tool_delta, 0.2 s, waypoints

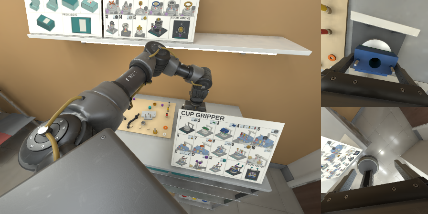R 538 263 66, 0 100 0, 72 0 -69, 110. L 194 565 485, 0 100 0, 99 0 -16, 109. Base. Head 44 44. Camera 639, 0 70 72, 100 0 0

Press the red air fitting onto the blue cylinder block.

R500500500 L499500500500501499500 B500500500
